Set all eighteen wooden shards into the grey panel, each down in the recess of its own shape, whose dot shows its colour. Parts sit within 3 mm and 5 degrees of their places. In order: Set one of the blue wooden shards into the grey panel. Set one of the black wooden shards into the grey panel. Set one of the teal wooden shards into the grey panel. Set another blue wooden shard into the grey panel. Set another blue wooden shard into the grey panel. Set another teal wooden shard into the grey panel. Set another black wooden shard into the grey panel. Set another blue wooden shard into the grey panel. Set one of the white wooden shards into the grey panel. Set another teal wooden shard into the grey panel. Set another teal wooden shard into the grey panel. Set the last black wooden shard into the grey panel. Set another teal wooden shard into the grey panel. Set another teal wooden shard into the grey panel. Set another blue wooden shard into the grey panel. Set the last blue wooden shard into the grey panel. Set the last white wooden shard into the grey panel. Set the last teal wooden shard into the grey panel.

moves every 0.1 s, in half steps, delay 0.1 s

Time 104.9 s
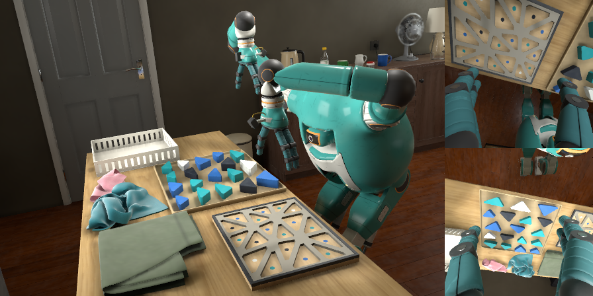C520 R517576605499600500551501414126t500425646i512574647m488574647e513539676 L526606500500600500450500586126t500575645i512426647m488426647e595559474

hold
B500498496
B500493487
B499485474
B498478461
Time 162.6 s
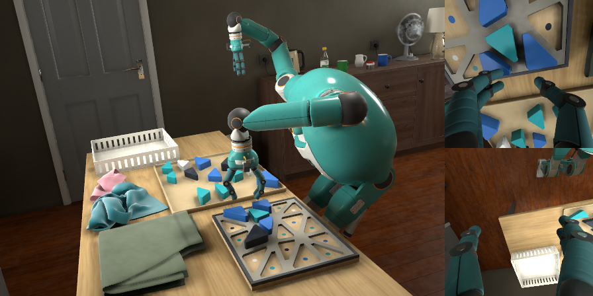C520 R512575723500600500516500401126t500425646i512574647m488574647e567553760 L501640520500600500400500493051t500535645i512467646m488467646e570575497

L455502603502476500500e420514519
L456502601502476500500e418512526
L463504587502480500500
L470504571500484502500
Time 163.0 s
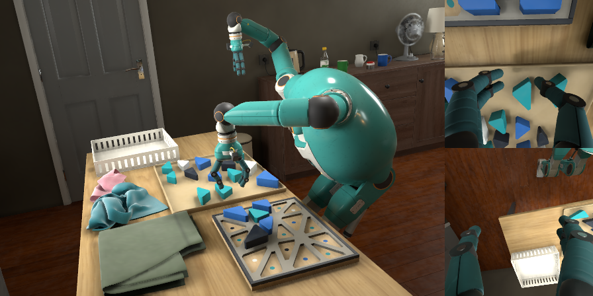C520 R512576723500600500516500401126t500425646i512574647m488574647e567553760 L491640542500600500403500476051t500535645i512466646m488467646e552577502

L482506543500490502500
L491506521
L496504507502498500500
L499502502
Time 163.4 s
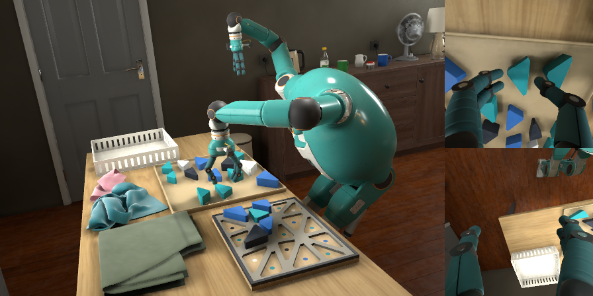C520 R512576723500600500516500401126t500425646i512574647m488574647e567553760 L488641551500600500405500470051t500535645i512466646m488467646e547578505

L500502500500500500500
hold
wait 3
L502504500
L501508498
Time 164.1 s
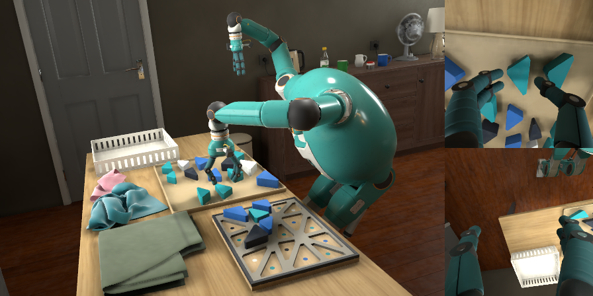C520 R512576723500600500516500401126t500425646i512574647m488574647e567553760 L488642551500600500405500469051t500535645i512466646m488467646e547579505

L501512498
L500516500500500498500
L500524500
L500528500
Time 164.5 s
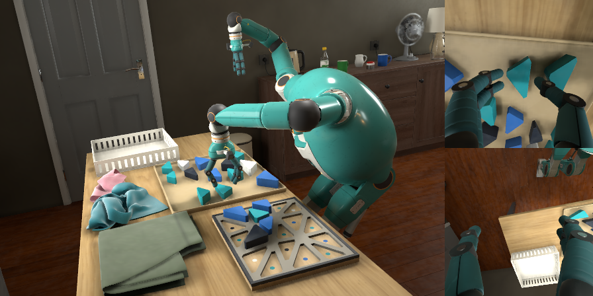C520 R512576723500600500516500401126t500425646i512574647m488574647e567553760 L488645551501600500405501469051t500535645i512466646m488467646e546580505

L500526500
L500522500
L500514500
hold
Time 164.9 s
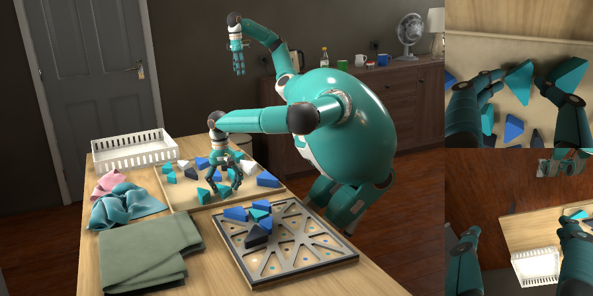C520 R512576723500600500516500401126t500425646i512574647m488574647e567553760 L488650551501600500405501469051t500535645i512466646m488467646e546582505

hold
L500500500
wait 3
Lt500495500i500505500m500505500
hold
Lt500495500i500505500
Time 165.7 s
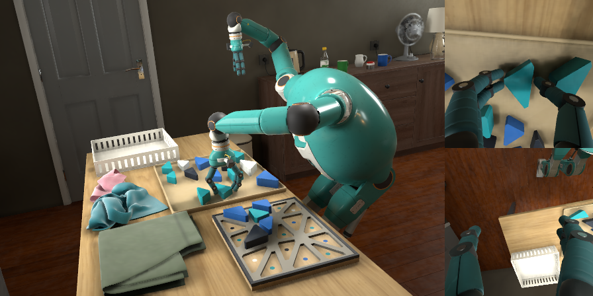C520 R512576723500600500516500401126t500425646i512574647m488574647e567553760 L488650551501600500405501469045t500532645i512469647m488470646e546582505

Lt500495500i500505500m500504500
Lt500495500i500505500m500504500
Lt500501500i500505500m500499500
Lt500498500i500501500m500501500
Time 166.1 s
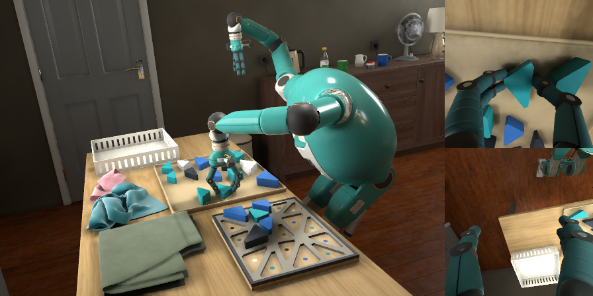C520 R512576723500600500516500401126t500425646i512574647m488574647e567553760 L488650551501600500405501469039t500529646i512473647m488472647e546582505

Lt500495498i500502499m500503499
Lt500491498i500504499m500506499
Lt500493498i500503499
L500496500i500504499
L500488500m500506499
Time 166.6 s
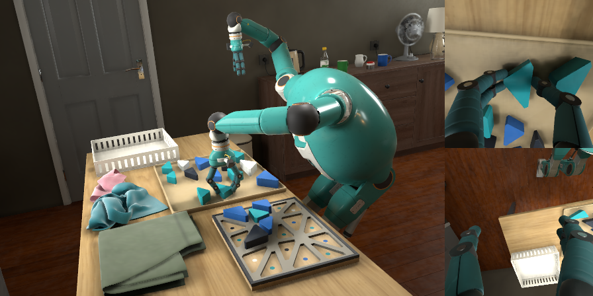C520 R512576723500600500516500401126t500425646i512574647m488574647e567553760 L488650551501600500405501469038t500527645i512474646m488472646e546582505

L500474500
L500460500t500494499
L500458500
L500466500i500504499m500507499
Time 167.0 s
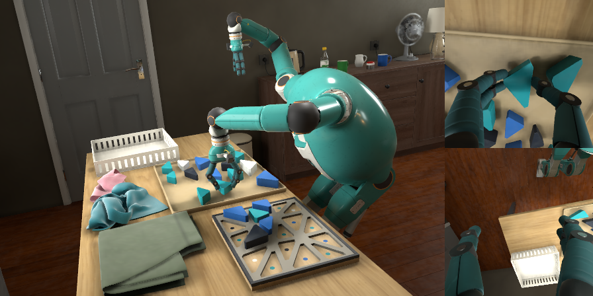C520 R512576723500600500516500401126t500425646i512574647m488574647e567553760 L488645551501600500405501469038t500528645i512474646m488472646e547580505

L500478500t500493498
L500490500
hold
Li500505499m500507498
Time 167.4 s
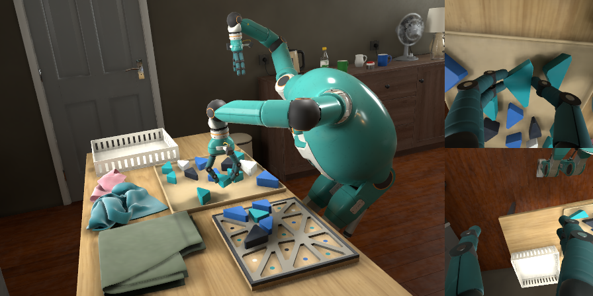C520 R512576723500600500516500401126t500425646i512574647m488574647e567553760 L488640551501600500405501469037t500527645i512474646m488472647e547578505

hold
L503498497t500493498
L506492492500502500500t500492498
L519488477500506500500m500507498
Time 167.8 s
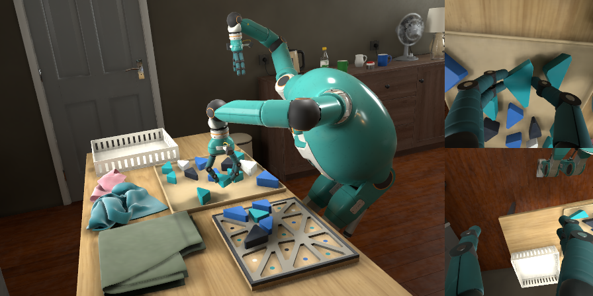C520 R512576723500600500516500401126t500425646i512574647m488574647e567553760 L488640550501600500405501469037t500527645i512474646m488472646e548578504

L539490456500512500500m500508498
L558494433500518500500
L572496415500524500500
L580498405500526500500
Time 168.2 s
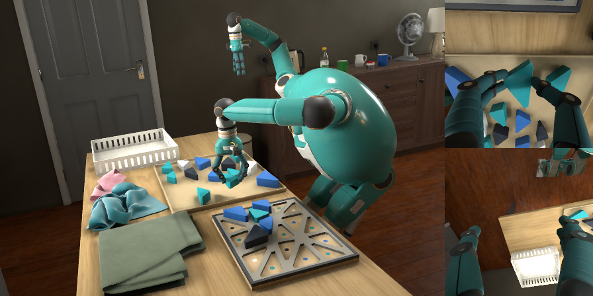C520 R512576723500600500516500401126t500425646i512574647m488574647e567553760 L496638541501600500403501478037t500527645i512475646m488472646e559577500

L584500402500526500500
L586500402500526500500
L584500402500528498500
L584500402500528498500e606484512
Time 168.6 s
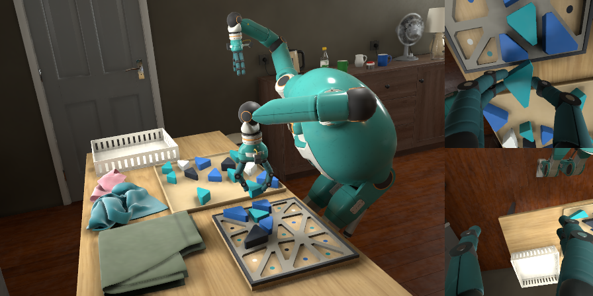C520 R512576723500600500516500401126t500425646i512574647m488574647e567553760 L517638517500600500400500500037t500527645i512475646m488472646e591571497

L584498402500526500500e601492517
L584500402500526500500e591494521
L584504404498528499500e575494523
L576508412498526499500e558496521
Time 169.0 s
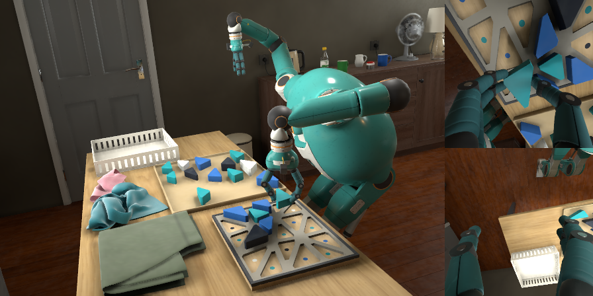C520 R512576723500600500516500401126t500425646i512574647m488574647e567553760 L533638498500600501402500517037t500527645i512475646m488472646e607569500

L561514428500520500500e543498516
L542522451500514500500
L523522474
L508518490
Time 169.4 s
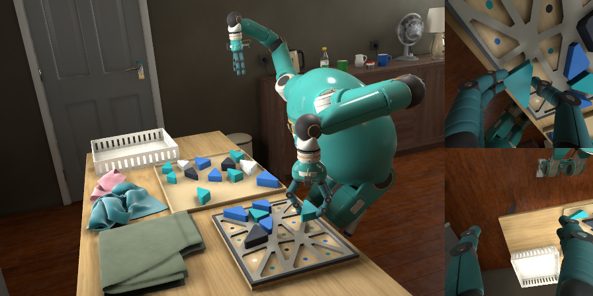C520 R512575723500600500516500401126t500425646i512574647m488574647e567553760 L547642482500600501406500533037t500527645i512475646m488472646e617569504

L501510498
L500506500
hold
L500500500500502500500
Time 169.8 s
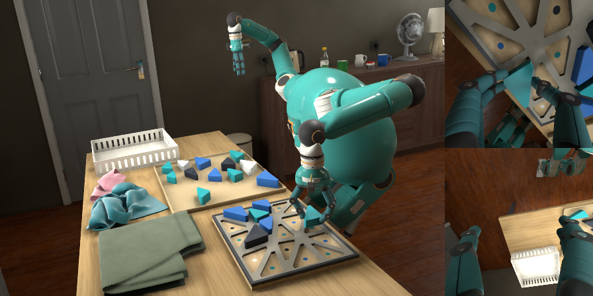C520 R512576723500600500516500401126t500425646i512574647m488574647e567553760 L547644481500600500406500533037t500527645i512475646m488472646e617569504

hold
hold
hold
L498502500
L498506499
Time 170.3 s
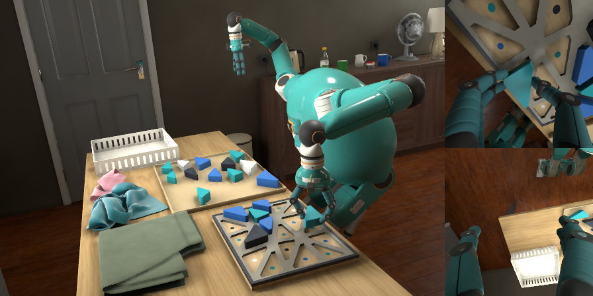C520 R512576723500600500516500401126t500425646i512574647m488574647e567553760 L547644482500600500406500534037t500527645i512475646m488472646e617569504

L498510499
L498512499500502500500
L500512500
L500512500
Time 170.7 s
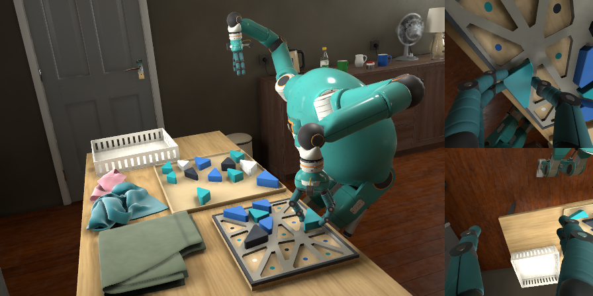C520 R512576723500600500516500401126t500425646i512574647m488574647e567553760 L547646481500600500406500535037t500527645i512475646m488472646e616569504

L500512500
L500510500
L500508500
hold
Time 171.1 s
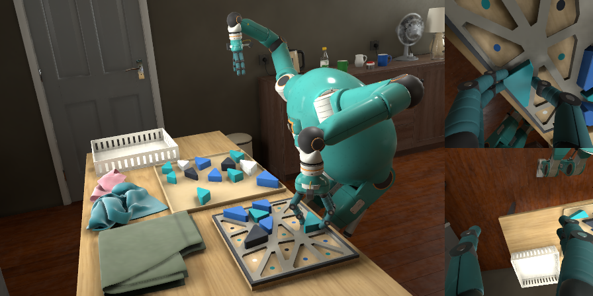C520 R512576723500600500516500401126t500425646i512574647m488574647e567553760 L547649481500600500406500535037t500527645i512475646m488472646e616569503

hold
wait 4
Lt500496499i500502499m500504499
L500498500t500501500i500501500m500501500
Lt500502500i500498500m500498500
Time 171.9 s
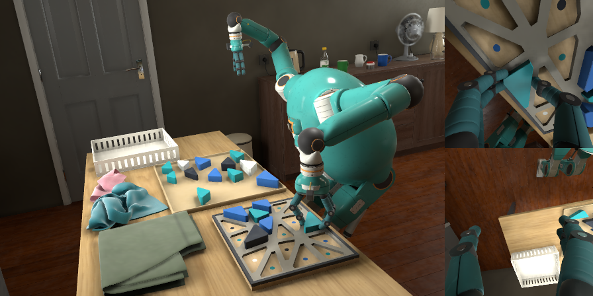C520 R512576723500600500516500401126t500425646i512574647m488574647e567553760 L547649481500600500406500535038t500528645i512474646m488472646e615569503

L500496500t500503500i500497500m500497500
L500488500t500503500i500496500m500496500
L499478502t500507500i500491500m500492500
L493466512500504500500t500515500i500483500m500485500e504504501
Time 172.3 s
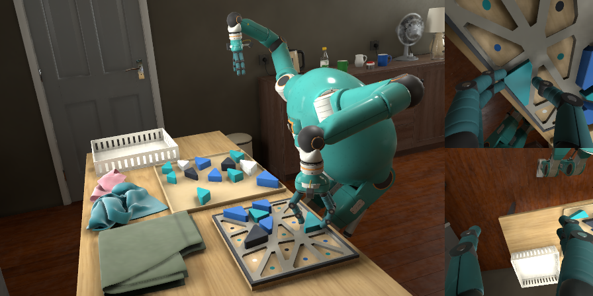C520 R512576723500600500516500401126t500425646i512574647m488574647e567553760 L547646481500600500406500535046t500532645i512470646m488467646e616568504

L484460528500508500500t500520500i500479500m500481500e502504500
L466470555500516500500m500486500e488502495
L452488581500526500500m500492500e472504488
L440498601500532500500e455506482
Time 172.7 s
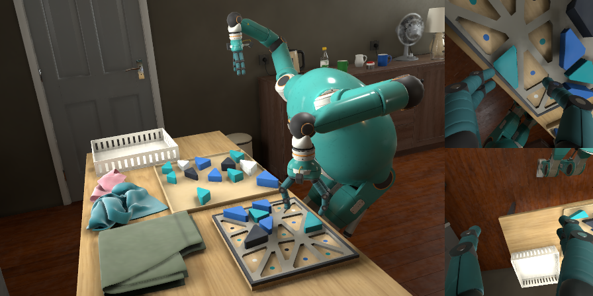C520 R512576723500600500516500401126t500425646i512574647m488574647e567553760 L540640493500600500411500546083t500551645i512450646m488450647e614569502

L438500611502534500500e440506479
L439502615502536500500e427508478
L440502617500536500500
L438500620500536500500
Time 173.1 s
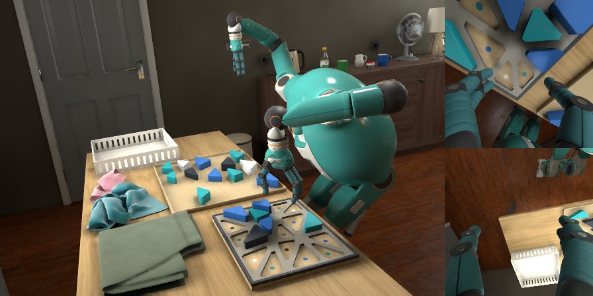C520 R512575723500600500516500401126t500425646i512574647m488574647e567553760 L526640518500600500427501568085t500552645i512449646m488449647e598571498

L442500619502536500500
L444500620502536501500
L447500622502536501500
L449500623502536500500e372510522
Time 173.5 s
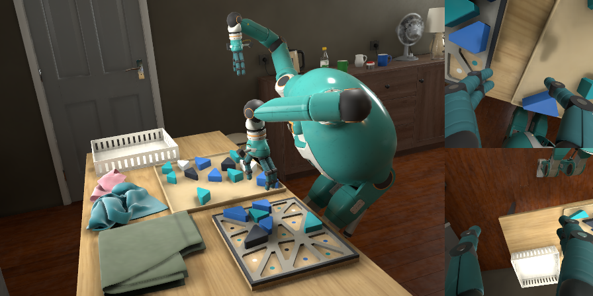C520 R512575723500600500516500401126t500425646i512574647m488574647e567553760 L514640545500600500449500586085t500552645i512449646m488449647e571574497

L451500623500534500500e369506537
L453500622500534502500e374506551
L455500624502536500500
L458500625502536500500
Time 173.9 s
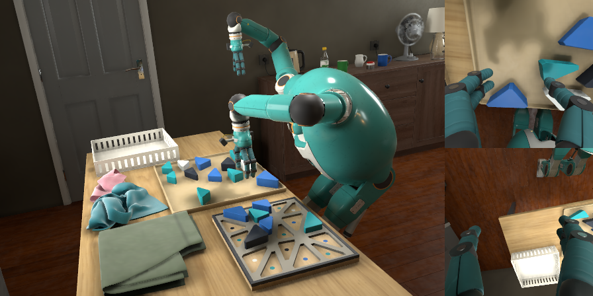C520 R512576723500600500516501401126t500425646i512574647m488574647e567553760 L505640568500600500470500595085t500552645i512449646m488449647e550575504

L458500627500536502500
L462502626500536502500e403508595
L466502623502534500500e417504600
L470504606502530500500e437504591
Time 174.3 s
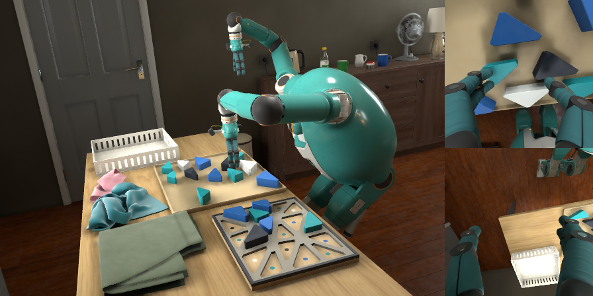C520 R512576723500600501516501401126t500425646i512574647m488574647e567553760 L495640600501600500500500600085t500552645i512449646m488449647e520578529

L477506584500524502500
L486506553500516502500
L494506526
L498504509502502501500
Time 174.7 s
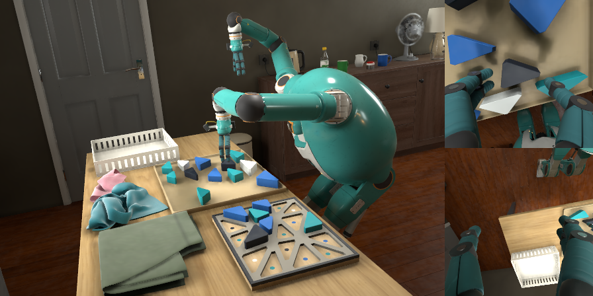C520 R512576723500600500516500401126t500425646i512574647m488574647e567553760 L491641612500600500513500599085t500552645i512449646m488449647e513579541

hold
hold
hold
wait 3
L500504498
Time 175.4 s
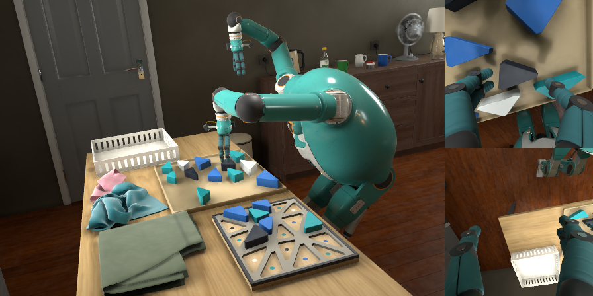C520 R512576723500600500516500401126t500425646i512574647m488574647e567553760 L491642613500600500514500599085t500552645i512449646m488449647e513579541

L500508498498500499500
L501512498
L502514500
L500522500
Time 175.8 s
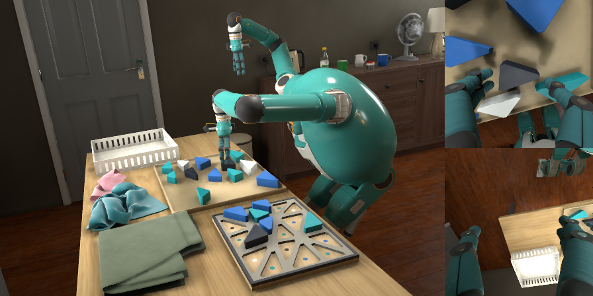C520 R512576723500600500516500401126t500425646i512574647m488574647e567553760 L492644612501600499513501599085t500552645i512449646m488449647e513581541

L500528500
L500524500
L500518500
L500512500
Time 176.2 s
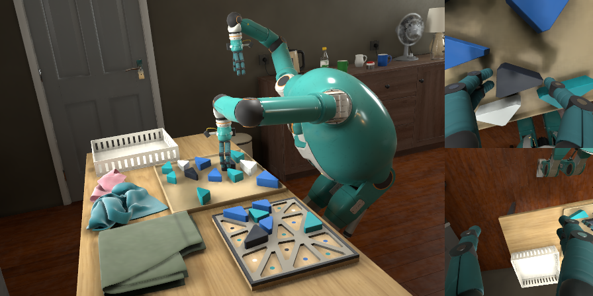C520 R512576723500600500516500401126t500425646i512574647m488574647e567553760 L491649612501600499514500599085t500552645i512449646m488449647e513584541

hold
hold
L500500500
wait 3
Lt500493500i500506500m500505500
hold
hold
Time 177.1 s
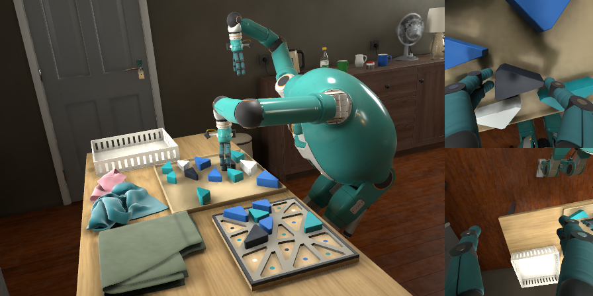C520 R512576723500600500516500401126t500425646i512574647m488574647e567553760 L492650612501600499514500599080t500549645i512452646m488451647e513584541

Lt500503500i500506500m500505500
Li500505500m500505500
Li500505500m500499500
Li500505500m500498500
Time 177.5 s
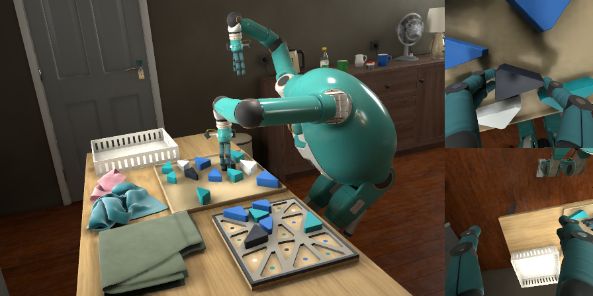C520 R512576723500600500516500401126t500425646i512574647m488574647e567553760 L492650612501600499513501599076t500549645i512457646m488455647e513584541

Li500505500
Lt500497500i500501500m500501500
Lt500493500i500502500m500504500
Lt500489500i500505500m500507500
Lt500489500i500507500m500507500
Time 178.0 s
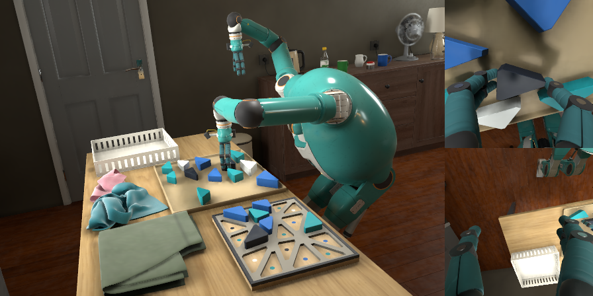C520 R512576723500600500516500401126t500425646i512574647m488574647e567553760 L491650612501600499513500599073t500548645i512459647m488456647e513584541

L500496500t500491500i500509499
L500488500t500490500i500510499m500507500
L500474500
L500460500
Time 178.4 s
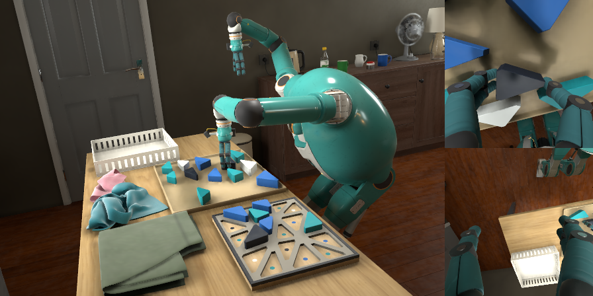C520 R512576723500600500516500401126t500425646i512574647m488574647e567553760 L491648612501600499513500599072t500547645i512460647m488457647e513583541

L500458500
L500464500
L500478500
hold
